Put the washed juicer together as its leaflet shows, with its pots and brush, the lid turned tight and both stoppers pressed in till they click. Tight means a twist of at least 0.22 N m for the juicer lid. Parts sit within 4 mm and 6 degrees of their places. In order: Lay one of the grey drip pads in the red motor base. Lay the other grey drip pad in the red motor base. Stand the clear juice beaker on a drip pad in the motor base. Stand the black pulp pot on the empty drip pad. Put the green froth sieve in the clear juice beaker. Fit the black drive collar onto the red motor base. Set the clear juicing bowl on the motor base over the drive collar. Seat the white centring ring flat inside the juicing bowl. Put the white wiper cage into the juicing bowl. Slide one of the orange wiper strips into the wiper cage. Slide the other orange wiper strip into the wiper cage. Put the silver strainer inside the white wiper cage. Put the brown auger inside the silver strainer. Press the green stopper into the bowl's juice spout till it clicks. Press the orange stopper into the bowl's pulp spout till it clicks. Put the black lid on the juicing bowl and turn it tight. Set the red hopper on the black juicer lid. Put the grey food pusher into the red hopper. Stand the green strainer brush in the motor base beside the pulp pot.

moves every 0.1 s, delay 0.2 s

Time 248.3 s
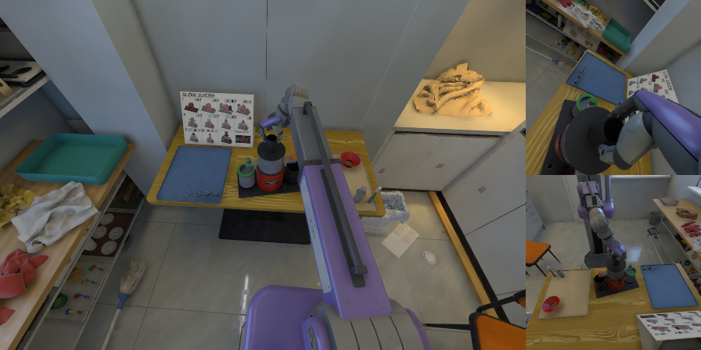C552 R509657423514599494408515535040t514517622i524572623m507571623r492528565l483531557e532605395 E505552

R501499499500505500500t503526493i499485497m500486495
R501499500500513500500t504528492m500485495
R501499500500521500500t504529492i498484497
R501499499501525500500
R501499499501526500500t504528492i498485497
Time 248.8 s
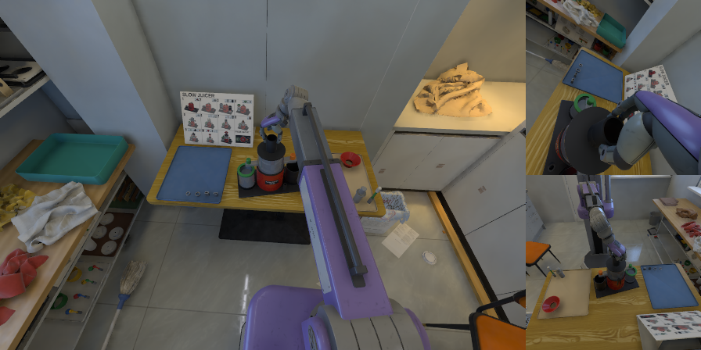C552 R509657423513599492414515548039t514517622i524571623m506571623r492528565l483531557e531605392 E505552

R501499499501527500500t504526493i498486497m500487496
R502499500500529500500t504524494i498487497m500488496
R502499499500532500500t504522495i498488498m500489497
R501499499500533500500t503521495i499489498
R501499499501535500500
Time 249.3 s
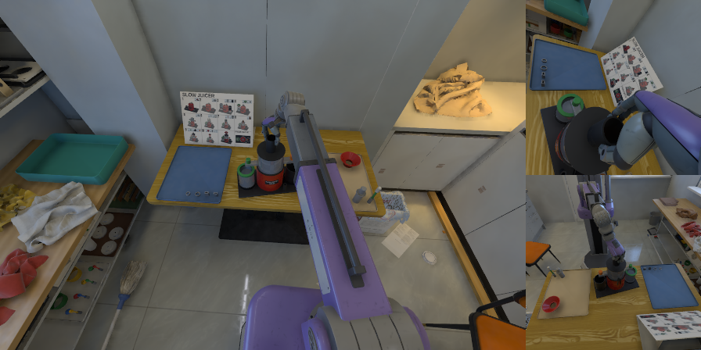C552 R509657423508599487445515582040t514517622i523572623m506571623r492528565l483531557e527605384 E505552

R502499499501537500500t503520496m500490497
R502499499500538499500t503519496
R502499499500540499500i498490498
R502499499500541499500
R503499498500542500500t503520496
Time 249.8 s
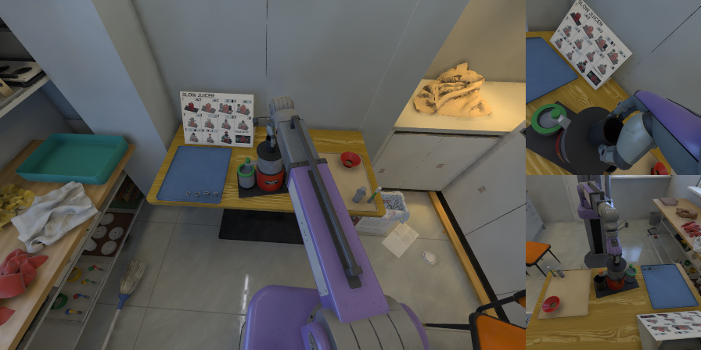C552 R509657423499599485503515599040t514516622i524571623m507571623r492528565l483531557e518606379 E505552

R503499499500543500500t503521495i498489498
R502499498500543500500t504523495i498488498m499488496
R502499498500543499500t504524494
R502499498500543499500
R502499498499542499500t503523494
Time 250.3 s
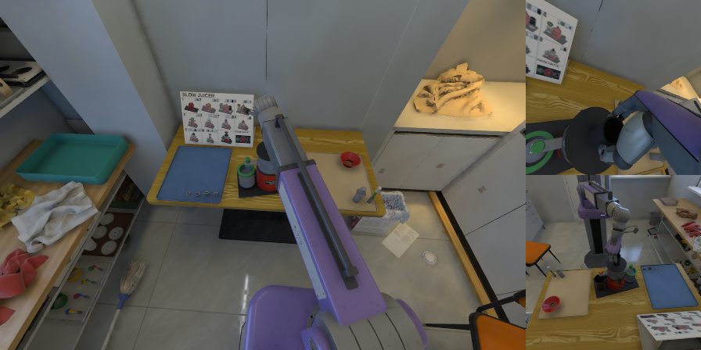C552 R510658423489599489566515573040t515517622i523572623m506571623r492528565l483531557e507606381 E505552

R502499498499540500500
R502499498499538500500t503522495i499488498m500489497
R502499498500536500500
R501499498499535499500
R501499498499533500500t503521496i499489498m500490497
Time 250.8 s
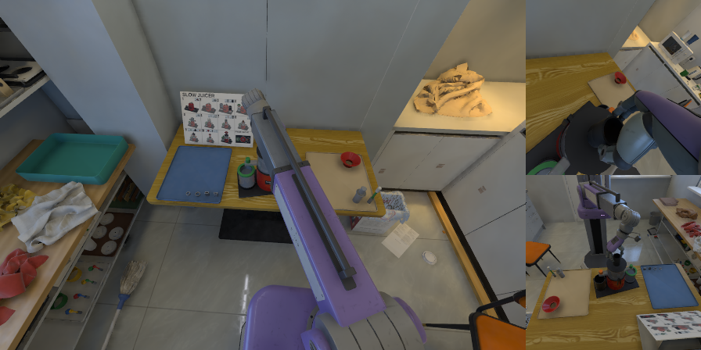C552 R510658422485599498597516518040t515516622i523572623m506571623r492528565l483531557e500605391 E505552

R501499499499531500500t502520496
R501499499499529500500t504519496i499490498m500490497
R501499498499528500500t506519496m500491497
R501499498499527500500t509519497i498492499
R501500498500526500500t510519497m499490497
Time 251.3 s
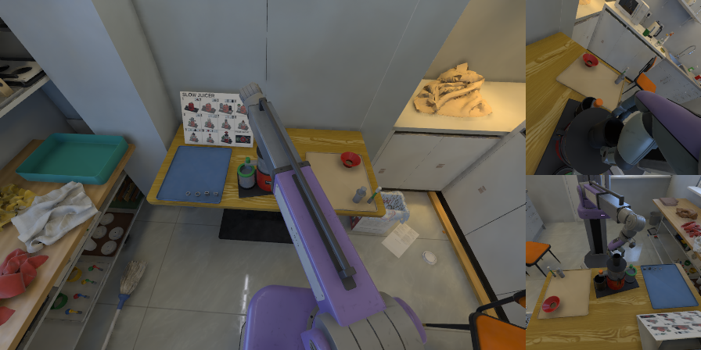C552 R510658422486599505594515468040t510516622i524570623m507571623r492528565l483531557e498605401 E505552

R501500499500520501500t512519496
R501500499500512501500
Rt514518497
Rt513517497i498493498m499491497
Rt510516497
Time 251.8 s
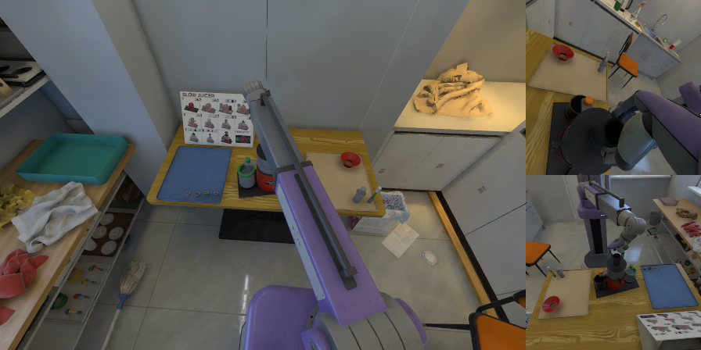C552 R510658422488599509582515445040t512516622i524570623m506572623r492528565l483531557e499605406 E505552

R501500499500499500500t505512498i499496499m500493498
R501499499499493500500t501504499i500498500m500498499r500500499
R501499499499487500500t499500500i500500501m500501500r500499500l500499500
R501499499500489501500t499499500i500501500r499500500l499500500
Rt498499500m500501500r500500499l500501500
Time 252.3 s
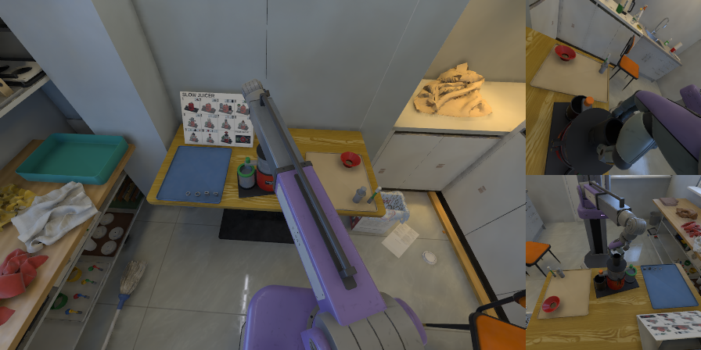C552 R510658422487599507586514452042t517515622i523571623m506572623r492528565l483531557e499606405 E505552

Rt498499500i500501500m500501500r500501500l500501500
R501499499500500500500t499497500i500503500m500503500l501500500
Rt499494500i500508500m500508500r500500503l501499504
Ri500510500m500510500r500499505l500500504
Rt500498500m500507500r499502509l499501507
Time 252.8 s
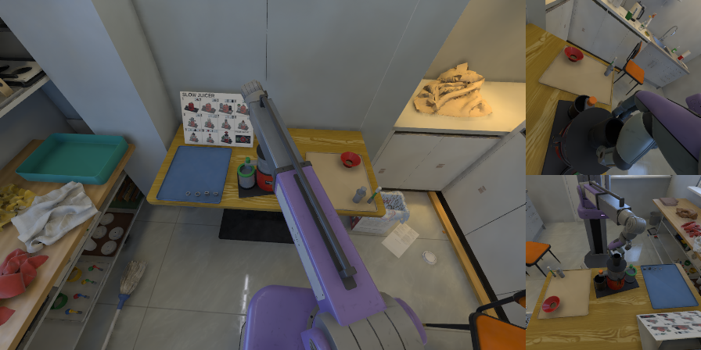C552 R510658422486599507589515456050t515511622i523575623m506576623r492529566l483531557e499606404 E505552

R501498499501497500500t500502500r499502507l500500505
R501498499501488502500t500504500r499503507l500501509
R501498499502478504500l500501507
R502498499501473503500l500501502
R502498500501472502500r500500501l500501502
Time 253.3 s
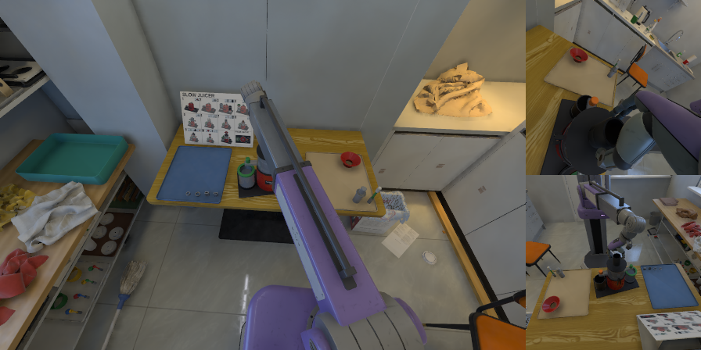C552 R510658422483598505593518469057t515511622i523583623m506583623r491531577l482531568e499605400 E505552

R501498500500472500500l500501502
R501498500501472500500
R501499500501472500500
R501499500501476500500
R501499500500485500500
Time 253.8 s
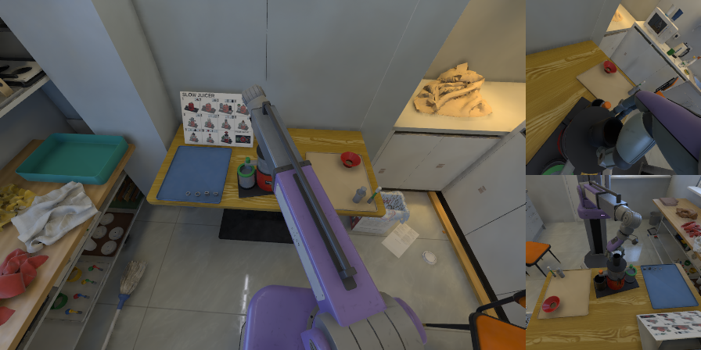C552 R510658422481598497597519515056t515512622i523583623m506583623r491531579l482532570e501605392 E505552

hold
hold
hold
Rt500502500i500499500m500497500
Rt500506500i500496500m500494500
Rt500509500i500492500m500491500
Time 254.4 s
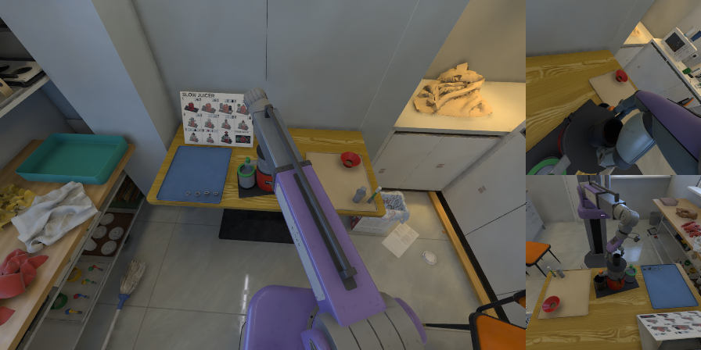C552 R510658423482598495594519528055t515512622i523583623m506583623r491531579l482532570e502605390 E505552

Rt500506500i500490500m500494500
Rt500497500i500495500m500494500
Ri500496500
R501499499t501510498i500493499m500494498r500500498
Rt503529492i499484497m500487495r500499496l501499497
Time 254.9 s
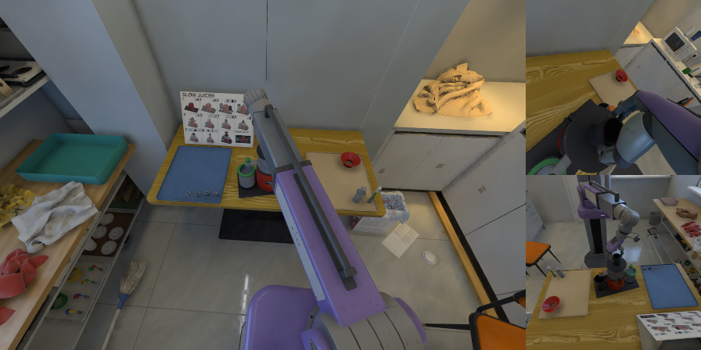C552 R510658423482598495594519528045t515513623i524574623m506573623r491531579l482532570e502605390 E505552

Rt504542484i498477494m499480492l501499496
Rt504541484i497476494m499480492r500499496
Rt504538486m499480493r500499496l502499496
Rt503530491i498481496m500484495r500499496l502500496
Rt502522494i499486497m500489497r500499496l501500496
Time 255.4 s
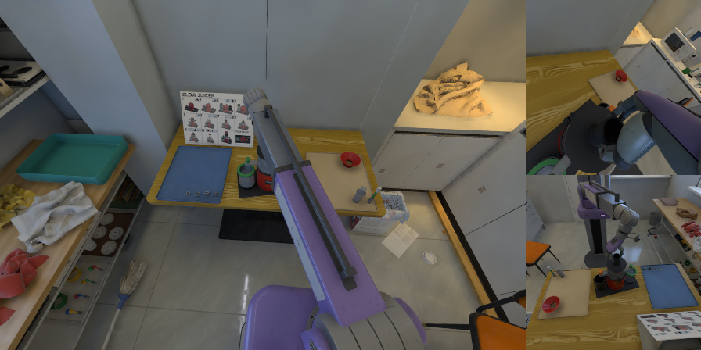C552 R510658423482598495594519528039t515517622i524572623m505571622r491530574l483531565e502605390 E505552

Rt502517496i499489498m501492498r500499496l500499496
Rt501513497i498491498m500494498r500499496l500499496
Rt501508499i499493499m500496499r500499496l500500497
R501499499500510501500i499492499m500495499r500499496
R501499498500522501500t501513498i499490499m500493498r500500496
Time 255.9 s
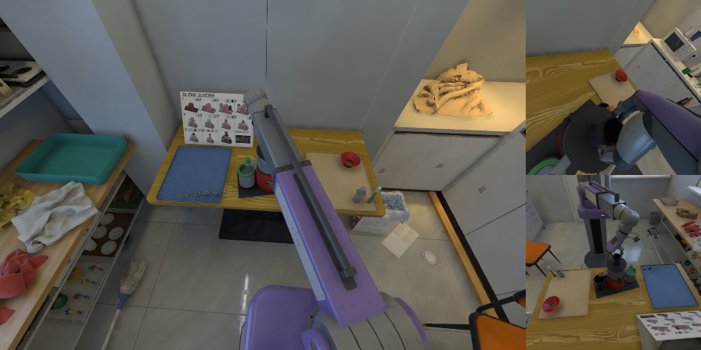C552 R510658423482598495594519528041t515516622i524572623m506571623r492528569l484530558e502605390 E505552

R501499498500523500500t502520495i498488498m500490497
R500499498500513500500t505522495i498488498r500500497
Rt509523495m499488497r500500497
R501498498t511523494i498488497m499488496l501500500
R501498498500501500500t511522495
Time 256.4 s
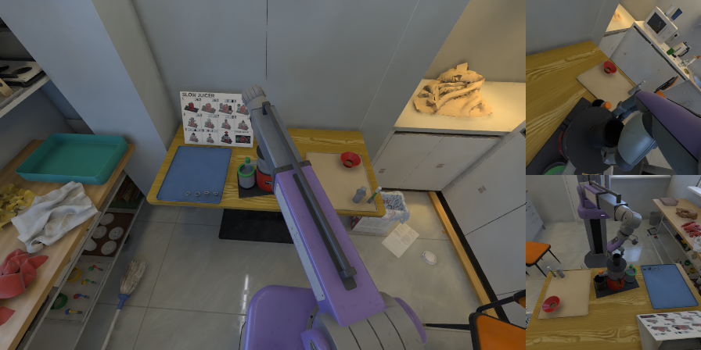C552 R510658422481598500598519505040t509516622i525570623m507571623r492528565l483531557e501605393 E505552

Rt512520496i497489498m499489497
Rt512521495r500501498
R501498499500504501500t513523495i497488498m499488496
R501499498500513501500t513522495
R501499498500519501500t513520496m499489497
R501499499499514501500t514519496i498489498m499490497
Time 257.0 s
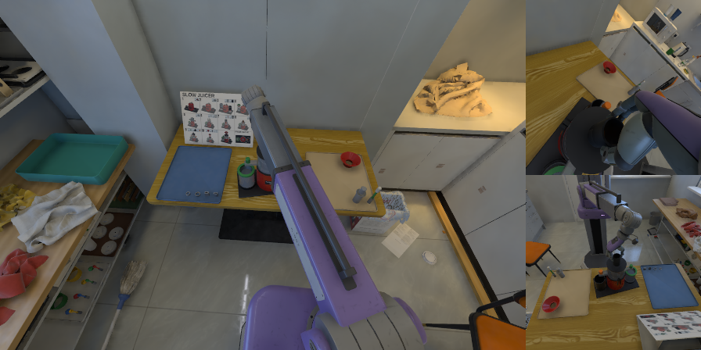C552 R510658422481598500598519503040t510516622i524571623m506571623r492529565l484531556e500605394 E505552

R501499500499507501500t514519496
R501499500t514518497m500492498
Rt513517497m500493498
Rt513516497i497490498
R501499500500496500500
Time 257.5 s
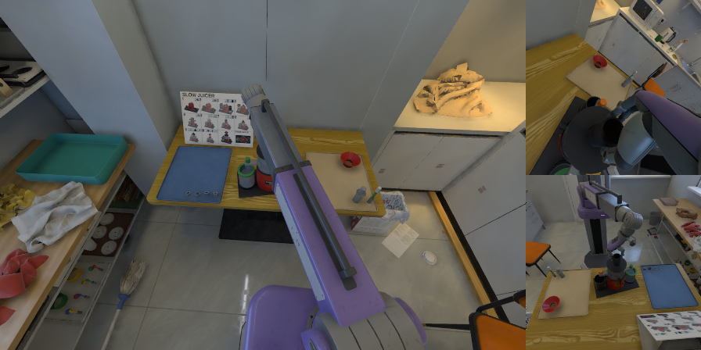C552 R510658422481598503598519488039t510516622i525571623m506570623r492529565l484531556e500605396 E505552

R501499500500488500500t512515497
R501499500500484500500t513516497i497489498
R501499501500486501500t512518496i497488498l500500501
R501499501500491501500t509521495i497486497m500493497
Rt507522495m500493497
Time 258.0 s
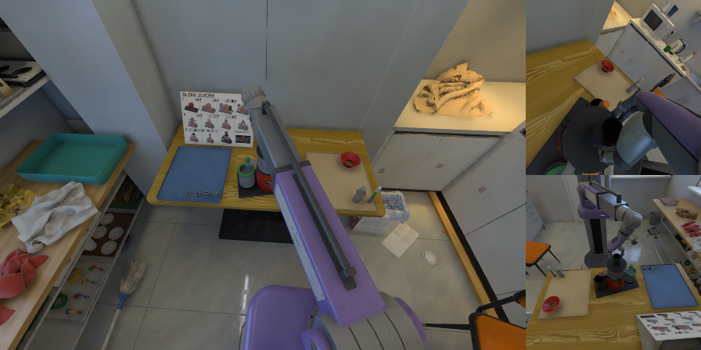C552 R510657422481598499598519506040t516516622i524572623m505569623r492529565l484531556e500605393 E505552

Rt505522495
Rt505524494i498484497m501492498
Rt505526493
hold
Rt504524494
Rt504522495i497485497m500492497
Rt503520496i497486498m500493498
R501500499t503518496i498487497m500495498
R503500498500499501500t503517497i498488498
R503500497t503515497i498489498m501496499
Rt503517497i498488498m501495499
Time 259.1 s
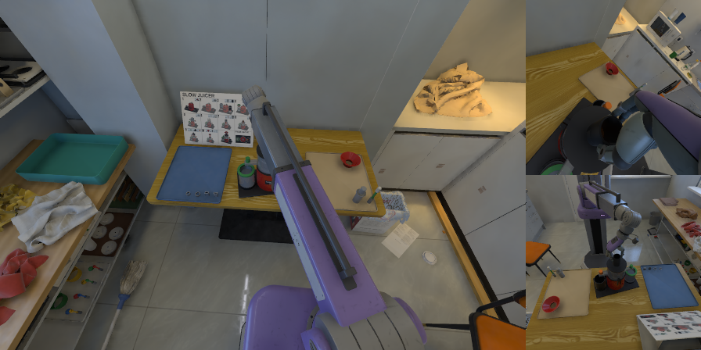C552 R510657422481598499598519510040t517516622i524572623m505569623r492529565l483531557e501605393 E505552

R502499499500500500500t503520496i498487498m501494499
Rt502520496m500494498
R502499499t502519496
Rt502517496i499489498m500495498
Rt502516497m500496499
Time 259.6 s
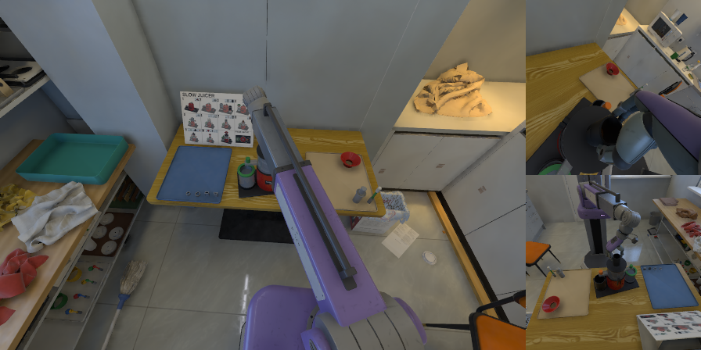C552 R511658422481598498598519511040t516515622i523571623m506569623r492529565l483531557e502605392 E505552

Ri499490498m500497499
hold
Rt501518497i498489498m501496499
R502499500500498500500t501520496i498488498m501495498
R502499500500496500500
R502499500500496500500
hold
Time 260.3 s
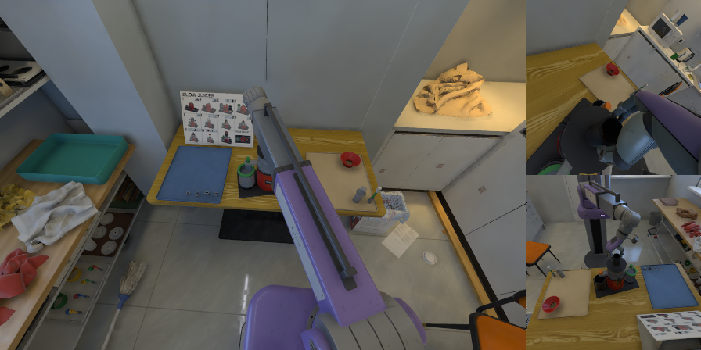C552 R511658422482598498597519513040t515515622i523571623m506569622r492529565l483531557e502605392 E505552

hold
Rt501519496
hold
hold
R501499500500499501500
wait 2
R501499499500499500500
hold
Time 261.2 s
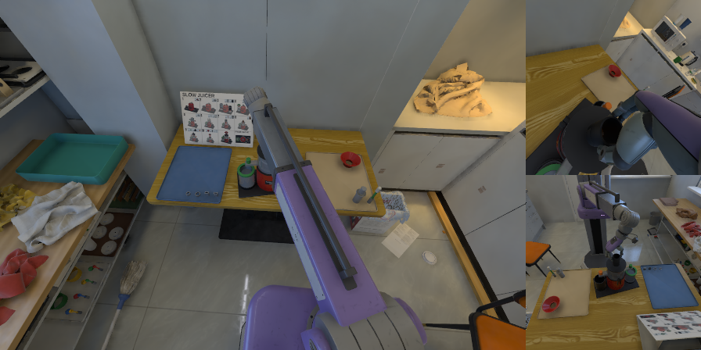C552 R511658422481598497597519516040t515515622i523571623m506569622r492529565l483531557e502605391 E505552

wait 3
Rt500520496i499488498m500495499
R501499500500499501500
hold
Rt499518496
Ri499488498m500495499
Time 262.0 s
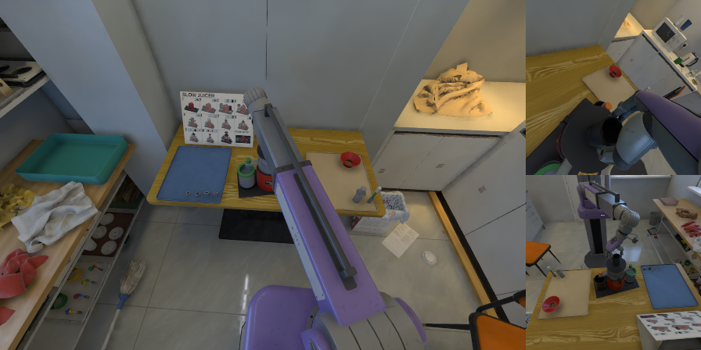C552 R511658422481598497597519517040t515516622i523572623m506569623r492529565l483531557e502605391 E505552

Rt499516497i499489498m500496499
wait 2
Rt500508499i500495500m500498500r500500499
Rt500501500i500501500m501500500r500500499l500500499
Rt500499500m500501500r499500500l500500499
Rr499500500l500500501
R501499499t500499500i500501500m500501500r500500501l500500501
Rm500501500r501500500
Rt500495500i500505500m500506500
Rt500494499i500510499m500512499r500501506l500500505
Rt500496500m500510500r499501507l500501509
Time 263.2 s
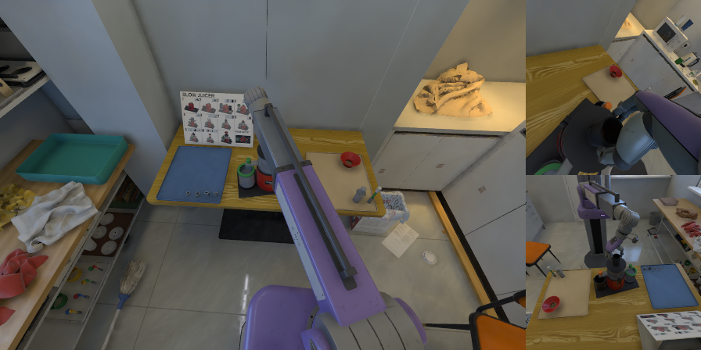C552 R511658422481598497597519517045t515513622i523574623m506572623r492529565l483531556e502605391 E505552

Rt500500499i500505500r499501505l500500506
Rt500503500r499501503l500500504
Rt500503500r500501503l500500502
Rt500503500r500501503l500501502
Rr500501503l500501502
